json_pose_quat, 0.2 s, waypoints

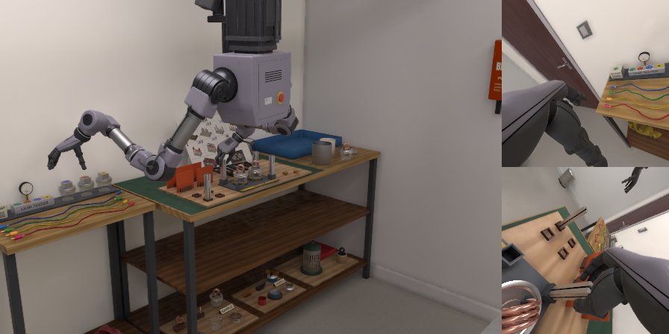R 485 -472 140, 40 -9 -91, 23 97 1, 34, tips 14 22 125, 23 71 125, 5 71 125, -11 41 61, -27 39 54. L 578 428 327, 12 -3 -99, -83 -55 -9, 96, tips 15 12 123, 26 -105 124, 5 -106 125, -16 -106 122, -40 -102 103. Base. Camera -1090 1722 897, 52 -81 -28, -84 -54 0
{"right": {"position": [0.485, -0.472, 0.140], "rotation": [0.206, 0.114, 0.972, -0.021], "gripper": 0.034, "thumb": [0.014, 0.022, 0.125], "index": [0.023, 0.071, 0.125], "middle": [0.005, 0.071, 0.125], "ring": [-0.011, 0.041, 0.061], "little": [-0.027, 0.039, 0.054]}, "left": {"position": [0.578, 0.428, 0.327], "rotation": [0.017, -0.879, 0.474, -0.059], "gripper": 0.096, "thumb": [0.015, 0.012, 0.123], "index": [0.026, -0.105, 0.124], "middle": [0.005, -0.106, 0.125], "ring": [-0.016, -0.106, 0.122], "little": [-0.040, -0.102, 0.103]}, "base": [0.000, 0.000, 0.000]}

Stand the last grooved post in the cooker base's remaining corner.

{"right": {"position": [0.485, -0.472, 0.141], "gripper": 0.035, "index": [0.023, 0.072, 0.125], "ring": [-0.012, 0.041, 0.064], "little": [-0.027, 0.038, 0.058]}}
